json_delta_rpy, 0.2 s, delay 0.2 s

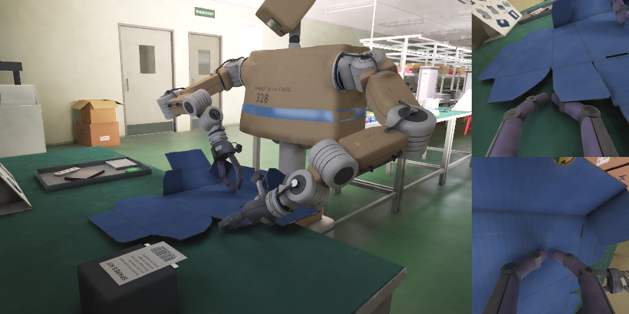R 293 13 836, 4 56 -83, -4 83 56, 6, tips 0 -13 147, 0 11 147. L 470 186 816, 20 -81 -56, -96 -5 -26, 4, tips 0 10 146, 0 -10 147. Base. Camera 950 749 1159, -65 -73 -23, -75 66 1

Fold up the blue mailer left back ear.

{"right": {"position": {"x": 13.2, "y": 16.6, "z": -9.4}, "rotation": {"roll": 2.2, "pitch": -0.3, "yaw": -0.3}, "grip": 0.03}}
